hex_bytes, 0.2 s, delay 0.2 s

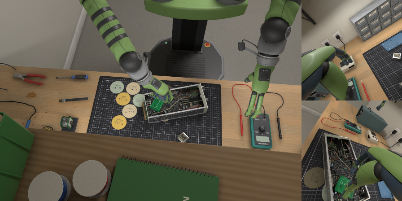R -13 933 468, -4 100 2, 89 4 -45, 34, tips 15 5 146, 15 74 144, 6 34 80. L 313 793 395, 0 100 0, 11 0 99, 118, tips 15 27 141, 23 -110 144, 6 -110 144. Camera 1027, -4 90 44, 100 5 0

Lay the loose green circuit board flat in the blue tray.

8077F68AC800800800BA0800800800800800800800800800800800800800800800000800800800800800800800800800
